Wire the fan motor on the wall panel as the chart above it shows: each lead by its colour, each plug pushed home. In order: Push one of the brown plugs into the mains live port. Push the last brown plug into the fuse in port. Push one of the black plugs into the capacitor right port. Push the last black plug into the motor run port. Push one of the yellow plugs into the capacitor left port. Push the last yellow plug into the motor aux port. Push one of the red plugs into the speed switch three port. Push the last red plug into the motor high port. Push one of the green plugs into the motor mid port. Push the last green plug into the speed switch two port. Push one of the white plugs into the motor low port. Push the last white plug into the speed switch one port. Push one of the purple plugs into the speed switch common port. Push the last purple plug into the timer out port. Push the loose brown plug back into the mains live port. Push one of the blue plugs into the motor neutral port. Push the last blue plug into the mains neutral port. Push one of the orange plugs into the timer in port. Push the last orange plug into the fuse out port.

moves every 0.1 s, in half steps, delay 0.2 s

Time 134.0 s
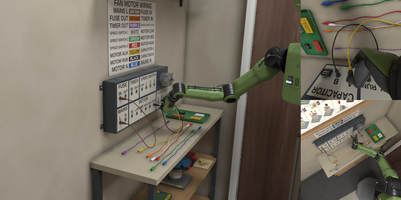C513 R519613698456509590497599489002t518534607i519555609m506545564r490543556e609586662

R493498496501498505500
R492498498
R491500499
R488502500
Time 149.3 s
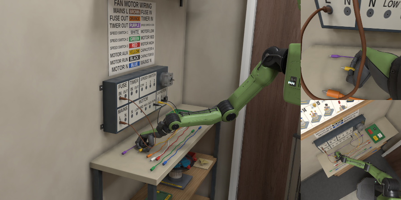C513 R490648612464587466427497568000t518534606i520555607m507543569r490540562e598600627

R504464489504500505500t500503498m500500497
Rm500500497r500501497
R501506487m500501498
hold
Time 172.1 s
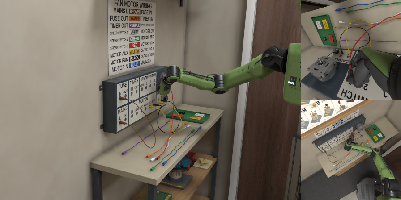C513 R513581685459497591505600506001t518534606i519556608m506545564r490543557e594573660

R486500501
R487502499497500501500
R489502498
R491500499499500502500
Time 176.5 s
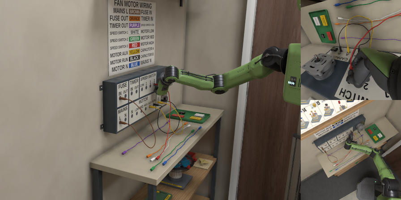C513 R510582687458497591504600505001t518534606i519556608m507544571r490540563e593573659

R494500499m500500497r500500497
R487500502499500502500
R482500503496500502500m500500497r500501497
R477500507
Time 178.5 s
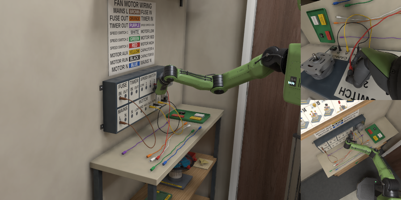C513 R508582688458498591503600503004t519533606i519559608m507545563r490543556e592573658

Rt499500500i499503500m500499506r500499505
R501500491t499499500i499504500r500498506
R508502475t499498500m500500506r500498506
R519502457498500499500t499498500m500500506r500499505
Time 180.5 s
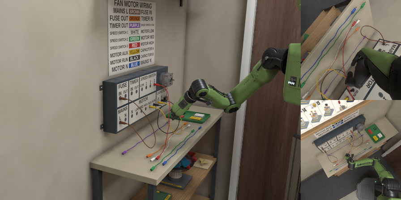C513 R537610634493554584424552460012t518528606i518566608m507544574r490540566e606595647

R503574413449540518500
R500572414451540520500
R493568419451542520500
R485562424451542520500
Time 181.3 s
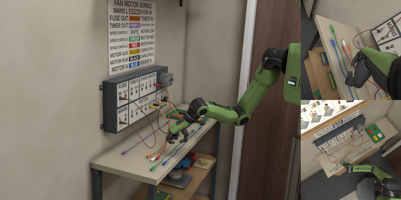C513 R531639603504598519400504499012t518528606i518566608m507544574r490540566e615608630

R445514460451538527500
R446502465450536528500
R449496472449532530500
R453498477453528528500
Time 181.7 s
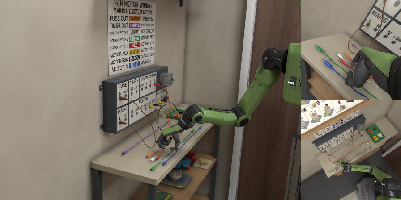C513 R520642596489599489404492526012t518528606i518566608m507544574r490540566e615608629

R470518484467518515500
R486536489485510505500
R499532490495504501500
hold
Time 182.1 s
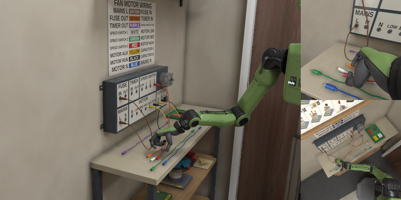C513 R510643593471589464411489545012t518528606i518566608m507544574r490540566e614608629

hold
hold
hold
hold
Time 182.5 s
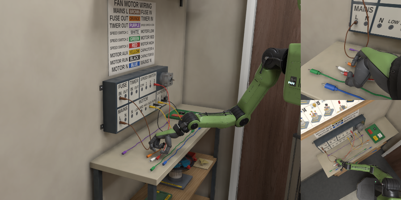C513 R510645593471588463412490545012t518528606i518566608m507544574r490540566e614608629

R505506487
R505508484
R506510483500500500500
R506510483
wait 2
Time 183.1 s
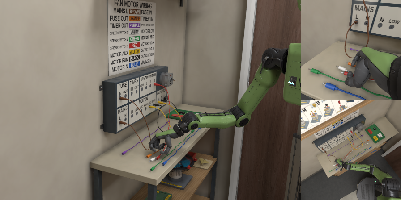C513 R510646592471588463411490545012t518528606i518566608m507544574r490540566e614608628

R505506487
hold
R505508487t500504500i500496500
R511520490496502502500t500502499i500498499
R515534495493502503500t500505498i500496498m500500498r500500498
R513540494495502501500t500501500i500499500m500500501r500500501
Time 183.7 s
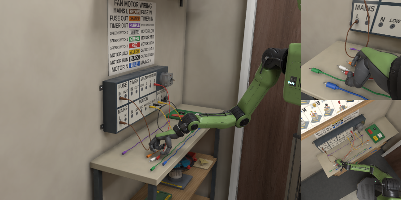C513 R510646592471588463411490545010t518529606i518565608m507544574r490540566e615608628

R508538491t500501500i501497500m499500500r500500499
R505524487500500500500t500500501i500499501m499500501r500500501
R507516488i500499500
Rt500503500i500496499m500500498r500500499
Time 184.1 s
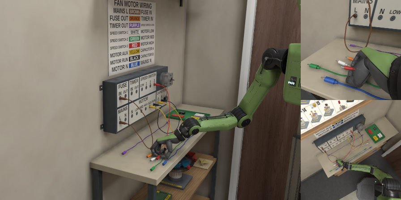C513 R511652592470586459412491546005t518532605i518562607m506543574r490540565e617609628

R505514491t500506498i501493497m501500497r500500497
Rt500506498i501492497m500500497
Rt500506499m500500497r500500497
Rt500506498i501494498m500500497r500500497
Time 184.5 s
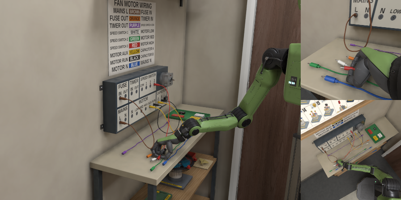C513 R511652592470586459411491546001t518535604i519559606m506543572r490540564e617609628

R502510492m500500497
R502492492502502501500t500506498i501493498m500500497r500501497
R505472491t500507498m500500497
R515458490503502502500t500506498m500500497r500501497
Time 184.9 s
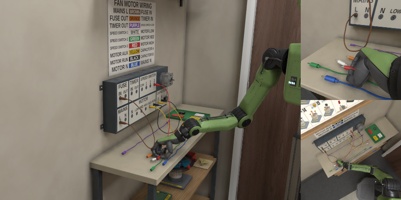C513 R511652592470586459411491546000t519536605i519558606m506543568r490540560e617609628

R530456492504504498500t500504499i501496499
R550464495507510488500i501497499m500501498r500501498
R559472496509516477500i501496498m500501499
R543478486501528471500t500505498i501495498r500501500
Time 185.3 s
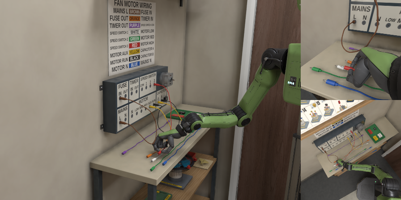C513 R514644593470587461412491547000t518536606i519557607m506544564r490541557e618608631

R521474477491542469500t500506497i501494497r500501500
R512446477485546479500t500507497
R514418488485546491500t500508496i501493496
R517410518489544503500t500509495i501492495
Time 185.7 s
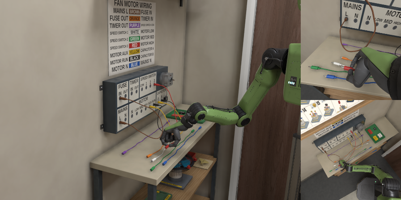C513 R522637594480592465423508564000t518536606i519557608m506544563r490543556e615608629

R514418546497542510500m500501499
R514436567503542511500
R513452575507542511500
R511468567507536511500
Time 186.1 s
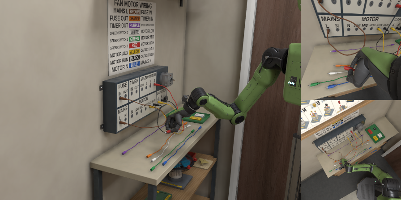C513 R525618600469588465447514584000t518536606i518557608m506545563r490543556e609604632

R509480552507528509500
R504490524504516505500t500508496i501493496
Rt500505498i501495498r500500499
Rt500504498i501496498m500500501r499500500
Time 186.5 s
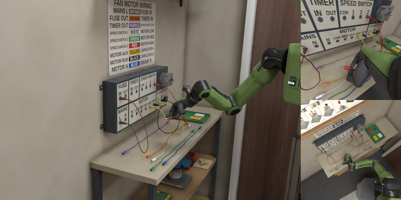C513 R527610617455587478470508595000t518536606i518557608m506545562r490543556e608597645

R499506486r500500501
Rm500499501
Rm500499501
R498504485
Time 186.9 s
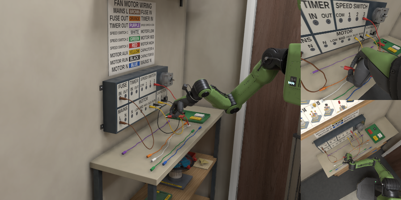C513 R527609619454586480472507596000t518536606i519557608m506545563r489543556e608596647

hold
R498504485
hold
hold
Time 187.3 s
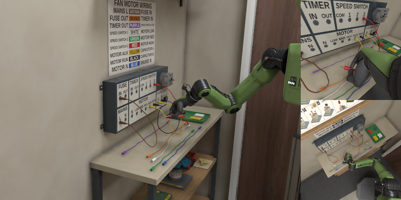C513 R527609619454586480472507596000t518536606i519557608m506544564r490543557e608596646

R499506486
hold
hold
R502506489502502501500
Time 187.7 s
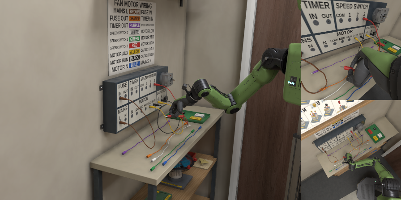C513 R526609619454586480472507596000t518536606i519557608m506544564r490543557e608596646

R510512511503510502500
R521518538505522503500
R532520571508534507500
R537522590513540510500
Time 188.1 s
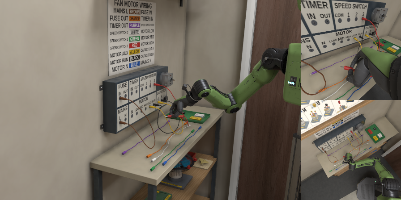C513 R528610623452586484477505597000t518536606i519557608m506544564r490543557e610594651

R533516585513540510500
R524510566511534509500
R511508532507520504500t500505498i501495498
R502506504t500504498i500496498
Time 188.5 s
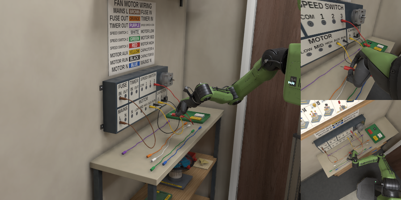C513 R534612641445584502501498600000t518536606i519557608m506544564r490543557e614587661

hold
hold
Ri501496498
hold
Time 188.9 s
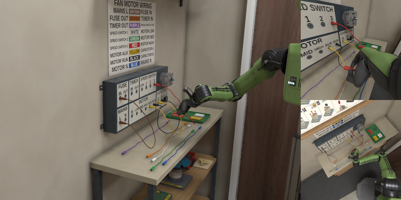C513 R536613647444582509510495599000t518536607i518557608m506544564r490543557e614585664

hold
R496506491502500501500
hold
hold
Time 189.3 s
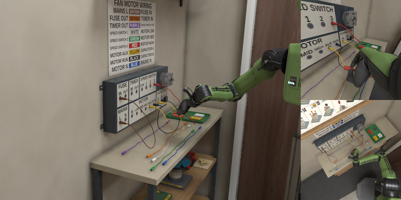C513 R536613647444582509510495599000t518536607i519557608m506544564r490543557e614584664

hold
B500500502
R500504488 B500500513
B500500530
R497504486 B500500543
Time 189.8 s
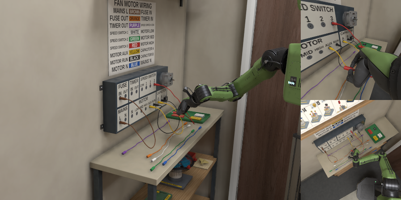C513 R536613647444582509510495599000t518536607i519557608m506544564r490543557e614584664

B500500545
B500500534
R502506489
R502506492
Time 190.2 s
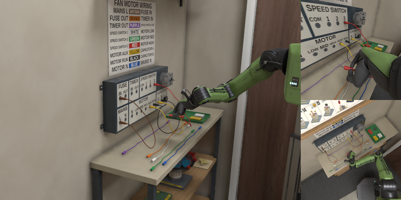C513 R527612629443582503497495600000t518536607i519557608m506544564r490543557e603584655

R502506492500500500500
hold
hold
hold
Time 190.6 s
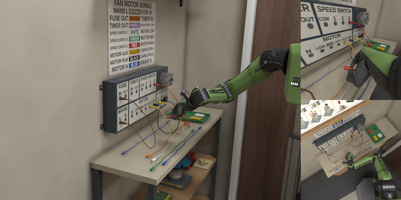C513 R527613628443582502496495600000t518536607i519557608m506544564r490543557e603584655

hold
hold
hold
R491508515504510500500
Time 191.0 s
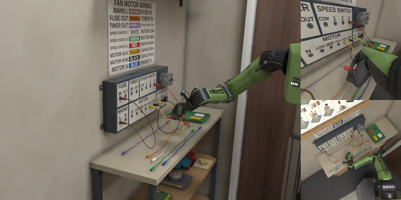C513 R527613627443582502496495600000t518536607i519557608m506544564r490543557e603584655

R482510545509522501500
R466514575511534502500
R452516592511542502500
R445510591504550498500
